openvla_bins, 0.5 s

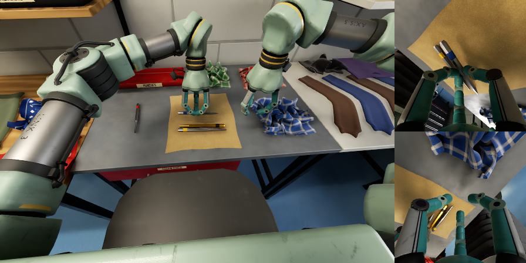R 183 -77 485, 0 62 79, 9 78 -62, 36, tips 0 -26 146, 22 13 147, -23 13 147. L -4 -72 536, 0 81 59, 2 -59 81, 6, tips 0 15 145, 6 -7 142, -6 -7 142. Base. Head -5 51. Camera 1212, 0 -62 -78

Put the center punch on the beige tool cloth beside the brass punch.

128 128 128 128 128 128 65 128 128 128 128 128 128 128 128 128 137 139 131 111 124 123 0 128 128 128 128 128 128 128 128 128 128 128 128 128 128
